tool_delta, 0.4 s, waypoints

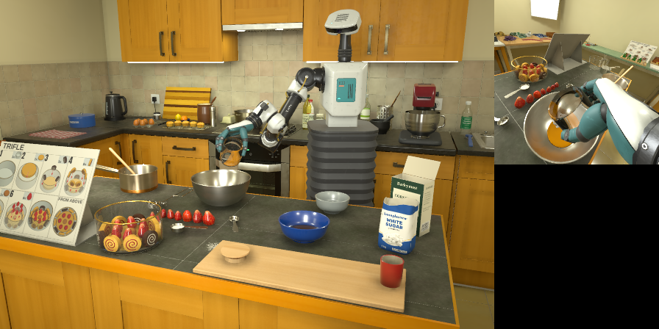R -62 362 1588, -18 84 -50, -97 -22 -3, 76, tips 16 1 125, 21 91 126, 4 93 125, -13 91 122, -28 89 109. Base. Camera 557, 0 25 97, 100 1 0

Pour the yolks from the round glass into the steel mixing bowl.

R573409530546521477486t500531498i500484500m501491500r501496500 B500500500
